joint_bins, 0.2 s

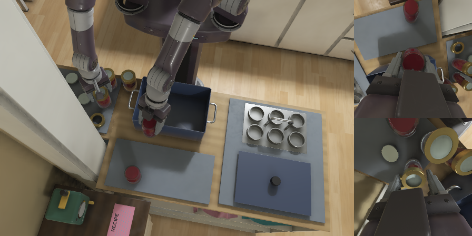R joints 10 26 28 105 0 21 125, 403 -250 95, 0 0 -100, -70 72 0, 69. L joints -24 30 22 84 -1 26 1, 530 -18 179, 29 -12 -95, -41 -91 -1, 57. Torso joints 829. Base. Camera 869 96 1080, -39 -3 -92, -18 98 4

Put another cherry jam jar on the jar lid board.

128 128 128 126 127 131 39 188 116 111 133 145 130 122 126 128 128 128 128 128
